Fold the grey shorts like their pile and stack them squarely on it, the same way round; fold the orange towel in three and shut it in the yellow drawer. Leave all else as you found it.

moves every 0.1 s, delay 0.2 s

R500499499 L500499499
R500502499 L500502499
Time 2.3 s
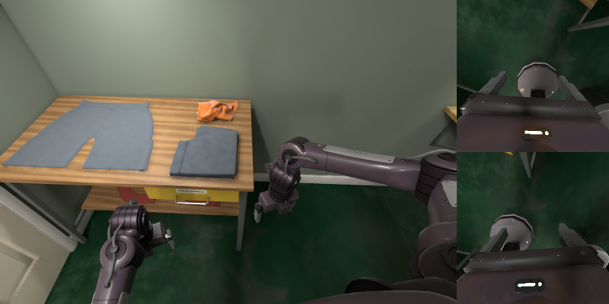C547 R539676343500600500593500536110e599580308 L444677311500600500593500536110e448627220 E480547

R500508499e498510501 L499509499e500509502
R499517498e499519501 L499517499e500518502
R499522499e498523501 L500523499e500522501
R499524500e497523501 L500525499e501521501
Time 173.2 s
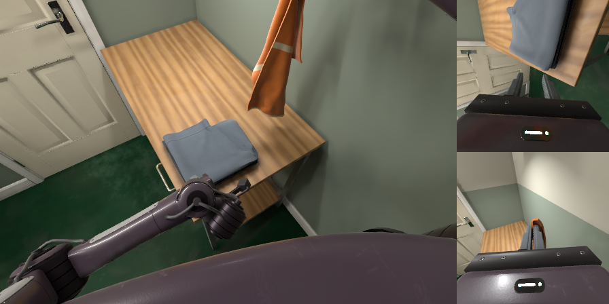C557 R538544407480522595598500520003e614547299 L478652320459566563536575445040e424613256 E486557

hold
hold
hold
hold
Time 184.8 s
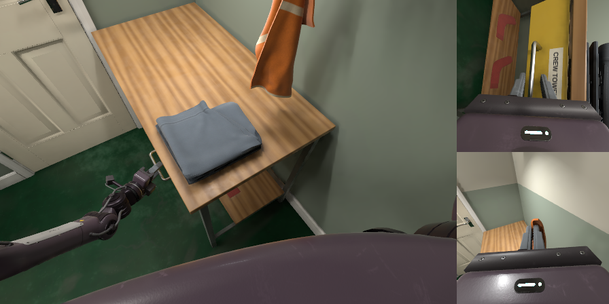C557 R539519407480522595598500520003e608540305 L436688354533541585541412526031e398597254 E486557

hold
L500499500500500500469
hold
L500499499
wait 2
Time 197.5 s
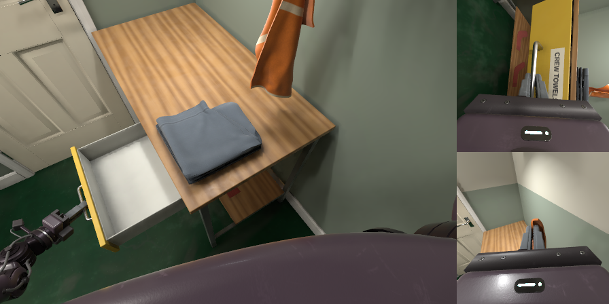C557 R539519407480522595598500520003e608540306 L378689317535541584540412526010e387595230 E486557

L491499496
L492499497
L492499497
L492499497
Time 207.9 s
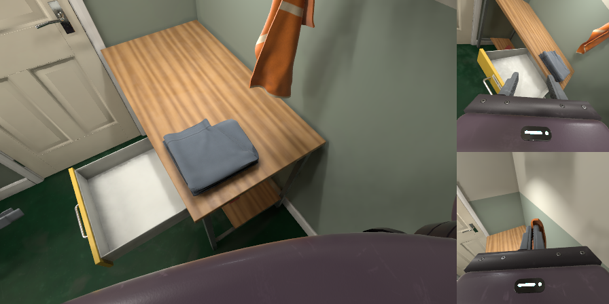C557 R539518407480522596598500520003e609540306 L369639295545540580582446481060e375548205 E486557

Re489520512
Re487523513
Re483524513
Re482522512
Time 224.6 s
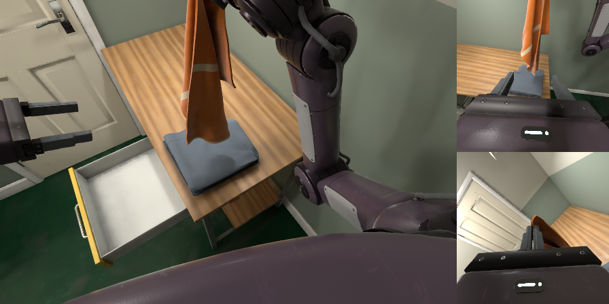C557 R490531366456509589571565528003e550605303 L432583323573541554560500420080e375545206 E486557

R501499502509496486500
R502499502509495486500e493498502
R502499502508495486500
R501499502508495485500
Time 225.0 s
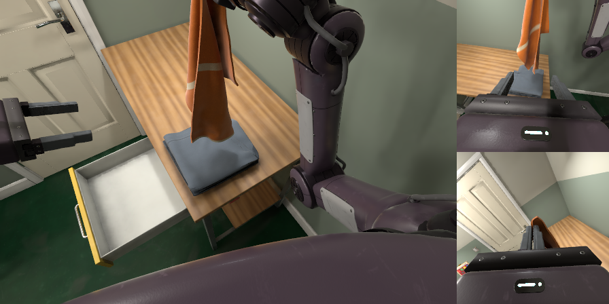C557 R490531368452507587580543541003e548606302 L432583323573540554560500420080e375545206 E486557

R500499501509496485500
R501499500509496486500
R502499499509495486500
R502499499509495486500
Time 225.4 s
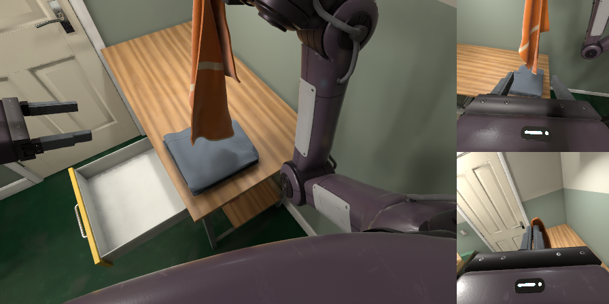C557 R489531369447507585584518551003e544604302 L432583323573540554560500420080e375545206 E486557

R502499499509496486500
R502499499509496486500
R501499498509496486500
R501499498510496486500
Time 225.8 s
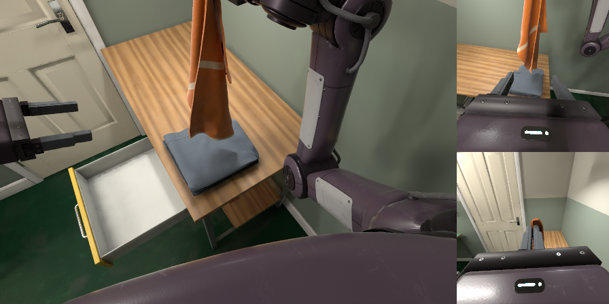C557 R489531369443507582581492558003e545602305 L432583323573541554560500420080e375545206 E486557

R501498498510496486500
R501498497510497486500
R500499497510497486500
R500499497510496487500
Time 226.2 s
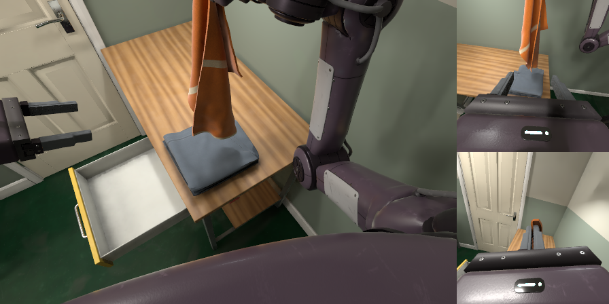C557 R489531369440507579574469559003e550599309 L432583323573540554560500420080e375544206 E486557

R500498497510496487500
R500499497510496486500
R499499496510496486500e520491506
R499498496510496486500e526488508
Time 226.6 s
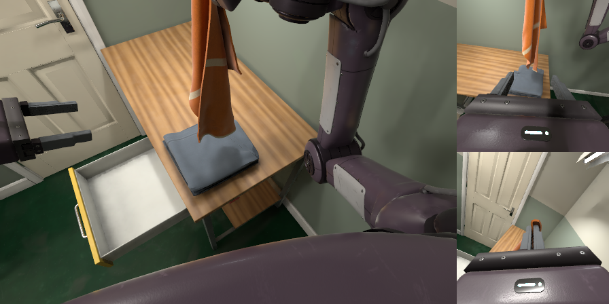C557 R488531368437508577561443555003e555597311 L432583323573540554560500420080e375544206 E486557

R500499496510497486500e521488507
R500499496510497486500e520489506
R499499495510496486500e522486506
R499499495510496486500e518487505
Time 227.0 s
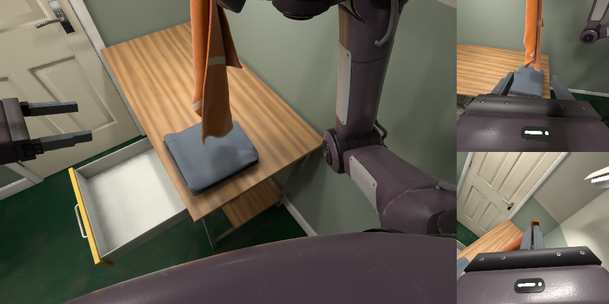C557 R487531367435510575543423548003e564592314 L432583323573541554560500420080e375544206 E486557

R499499495510496486500e517486505
R498498494510496486500e519483505
R499498494510496487500e514486504
R499499494510496487500e508489503
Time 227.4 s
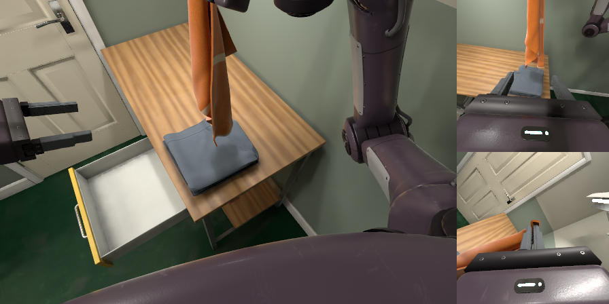C557 R485531366433513573522410536003e573585317 L432583323573540554560500420080e375544206 E486557

R498499494510496486500e510486504
R498499494511497486500e513481503
R499499494510497487500e509485503
R500499496506498492500e503493502
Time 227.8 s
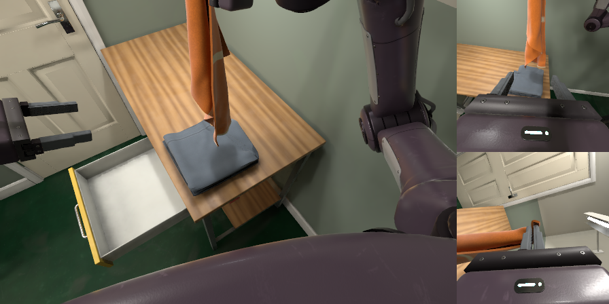C557 R484531364432515571501402522003e578578319 L431583323573541554560500420080e375544206 E486557

hold
hold
hold
R502499498
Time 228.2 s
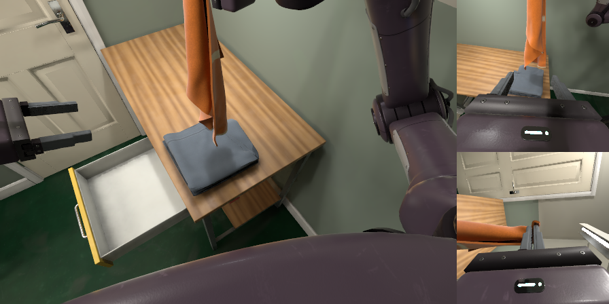C557 R483531363432517571488401512003e580574320 L431583323573541554560500420080e375544206 E486557

hold
hold
hold
hold
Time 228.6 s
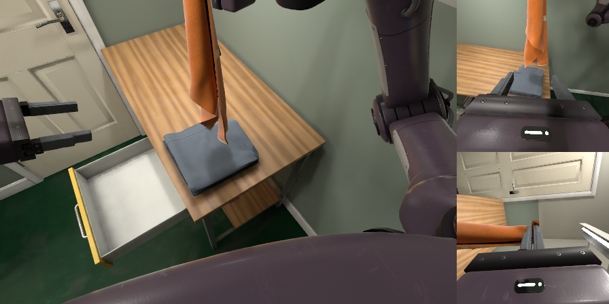C557 R483531362432517571488401512003e581574320 L431583323573541554560500420080e375544206 E486557

hold
hold
hold
hold
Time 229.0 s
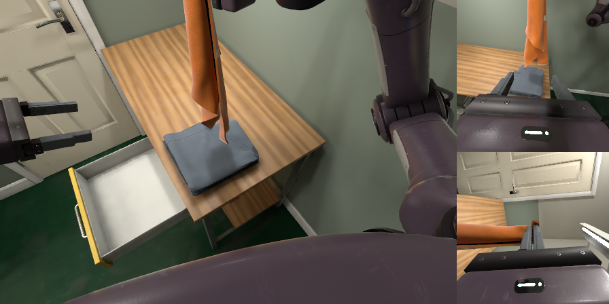C557 R483531362432517571488401512003e581574320 L431583323573541554560500420080e375544206 E486557

hold
hold
hold
hold
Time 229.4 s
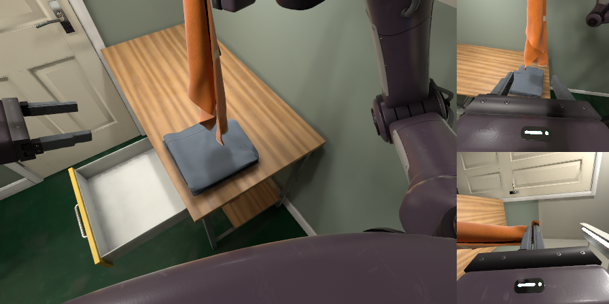C557 R483531362432517571488401512003e581574320 L431583323573541554560500420080e375544206 E486557

hold
hold
hold
hold
